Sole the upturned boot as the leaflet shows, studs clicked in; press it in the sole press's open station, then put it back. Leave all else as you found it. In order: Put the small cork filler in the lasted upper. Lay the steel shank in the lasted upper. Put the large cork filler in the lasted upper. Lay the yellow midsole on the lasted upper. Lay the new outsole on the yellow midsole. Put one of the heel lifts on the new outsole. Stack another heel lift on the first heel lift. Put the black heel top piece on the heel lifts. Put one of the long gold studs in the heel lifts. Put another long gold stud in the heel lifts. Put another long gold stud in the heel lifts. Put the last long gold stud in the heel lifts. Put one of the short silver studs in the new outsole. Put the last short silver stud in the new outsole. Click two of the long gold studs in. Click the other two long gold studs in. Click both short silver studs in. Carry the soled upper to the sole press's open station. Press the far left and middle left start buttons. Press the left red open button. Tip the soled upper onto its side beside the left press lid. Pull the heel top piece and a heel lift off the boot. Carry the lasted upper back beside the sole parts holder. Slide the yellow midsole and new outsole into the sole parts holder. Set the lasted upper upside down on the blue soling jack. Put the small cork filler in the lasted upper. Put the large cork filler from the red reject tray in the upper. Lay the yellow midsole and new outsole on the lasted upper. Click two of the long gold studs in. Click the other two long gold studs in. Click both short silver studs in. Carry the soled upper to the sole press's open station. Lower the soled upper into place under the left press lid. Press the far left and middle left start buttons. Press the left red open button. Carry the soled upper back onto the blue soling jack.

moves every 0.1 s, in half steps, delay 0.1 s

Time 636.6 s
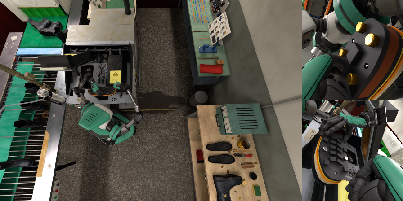C574 R404811374482597519407477528000t521544580i518547624m506544574r490540566l478539559e471810294 L352828368543590501492502600082t518498624i522402625m505401625r488399622l472406607e283844376

B479530509
B481528509
B482525509
B484522508
B485520507
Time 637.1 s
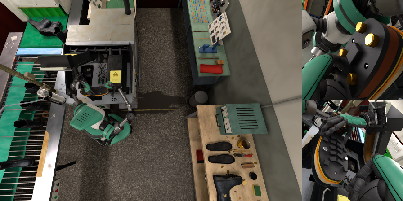C574 R382811374482597518406477525000t521544580i518547624m506544574r490540566l478539559e452810297 L331828367543590502489502599082t518498624i522402625m505401625r488399622l472406607e261844372

B487518505
B489516505
B491513504
B493510504
B494508502
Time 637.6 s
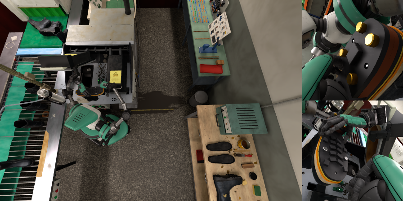C574 R370811374481597518405477524000t521544580i518547624m506544574r490540566l478539559e440810298 L319828366543590503487502599082t518498624i522402625m505401625r488399622l472406607e248844370

B496505502
hold
hold
hold
hold
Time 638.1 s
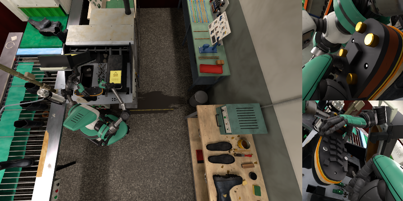C574 R368811374481597518405477523000t521544580i518547624m506544574r490540566l478539559e437810298 L317828366542590504487502599082t518498624i522402625m505401625r488399622l472406607e244844369

Lt498444486r500507501
hold
hold
hold
hold
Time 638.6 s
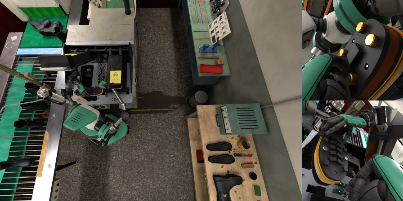C574 R368811374481597518405477523000t521544580i518547624m506544574r490540566l478539559e437810298 L317828366542591503487502599082t517498624i522402625m505401625r489399622l472406607e245844369

hold
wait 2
L487494499500490500500
L476500501500478500500
L463506500500470500500
L459508501502466501500e400420378
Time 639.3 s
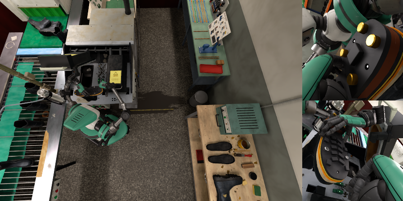C574 R369812374481597518405477523000t521544580i518547624m506544574r490540566l478539559e437810298 L315829366542591506480503598082t516498624i522402625m505401625r489399622l472406607e240842365

L459510501504464501500t503444486i498530501r499507501e408392354
L459510501504462501500e438406359
L456510502502460501500
L457510505500460500500
L457512505500460500500
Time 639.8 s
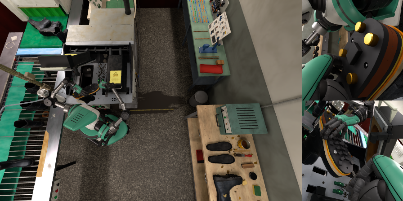C574 R368811374481597518405477523000t521544580i518547624m506544574r490540566l478539559e437810298 L305835368537590520449502586082t519498624i521402625m505401625r488400622l472406607e221822332

L457510505502462501500e486502421
L458510503501462503500e487518435
L461510502501462503500e489524440
L460510503502460501500e494524439
L460510503500460500500e496526445
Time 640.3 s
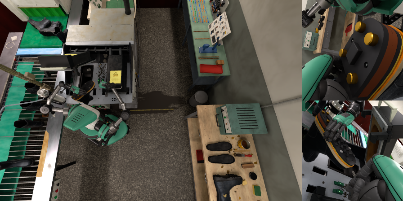C574 R368811374481597518405477523000t521544580i518547624m506544574r490540566l478539559e437810298 L294840371528590532423501564082t519498624i521402625m505401625r488400622l472406607e218822312

L461508506500462500500e497528449
L462506509502462501500e500528457
L464504514501462503500e500526468
L468500522502462501500e500524478
L472498528500464500500e497520490
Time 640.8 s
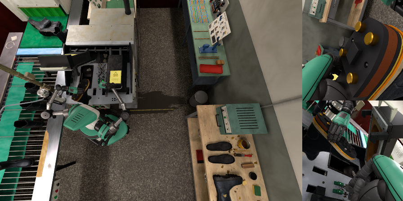C574 R368812374481597518405477523000t521544580i518547624m506544574r490540566l478539559e437811298 L284845374515590540406501533082t519498624i521402625m505401625r488400622l472406607e217830299

L472494532500464500500e496518499
L477490530500470500500e498508506
L484488524502476501500
L493488512502486501500
L499488502
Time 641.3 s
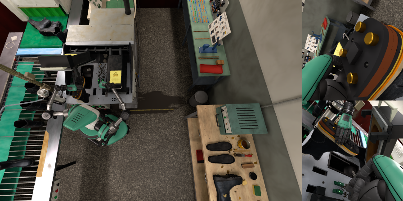C574 R368812374481597518405477523000t521544580i518547624m506544574r490540566l478539559e437810298 L277846383503590543400501505082t519498624i521402625m505401625r488400622l472406607e217833299

hold
hold
hold
hold
hold
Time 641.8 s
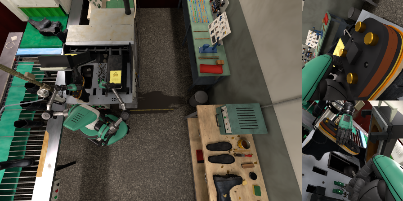C574 R368811374481597518405477523000t521544580i518547624m506544574r490540566l478539559e437810298 L277846383502590543400501503082t519498624i521402625m505401625r488400622l472406607e217832298

L487492521503496499500
L473494547504490500500
L462498569506486500500
L460498574509486499500
L461498577509486499500
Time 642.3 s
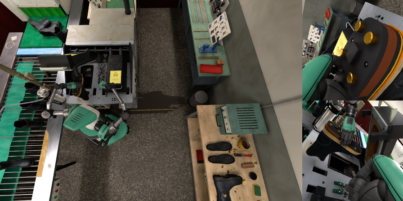C574 R368811374481597518405477523000t521544580i518547624m506544574r490540566l478539559e437810298 L272847392500589545400501497082t520498624i521402625m505401625r488400622l472406607e217831302

L465494577509488499500
L474494571508492501500
L479492565506494500500
L485490561506496500500
L487488559506496500500
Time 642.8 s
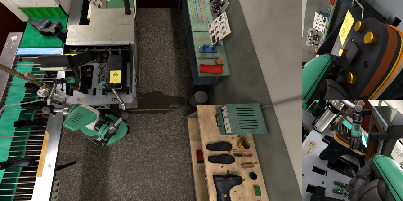C574 R368812374481597518405477523000t521544580i518547624m506544574r490540566l478539559e437810298 L263849413496587550401502488082t520498624i521402625m505401625r488400622l472406607e216830314

L492488557506498500500
L494488558506498500500
L497488557506500500500
L494490558
L495494556504500500500
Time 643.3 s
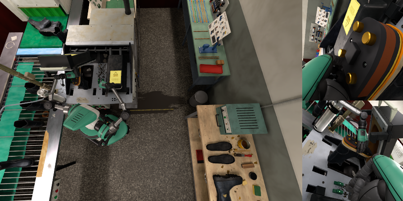C574 R368812374481597518405477523000t521544580i518547624m506544574r490540566l478539559e437810298 L260849429494585553401502487082t520498624i521402625m505401625r488400622l472406607e218830327

L495498550504500500500
L497512533
L497526518500502500500
L499536508496502499500
L500538506496502499500
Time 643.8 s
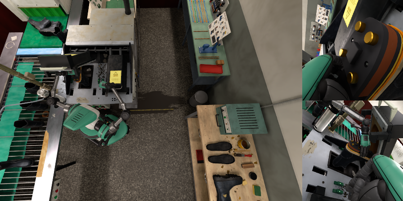C574 R368812374481597518405477523000t521544580i518547624m506544574r490540566l478539559e437810298 L258854442495584554401502487082t520498624i521402625m505401625r488400622l472406607e221832337

L499542508496504500500
L496548509496506500500
L497566507493506502500
L496586509492508503500
L497608512493510508500
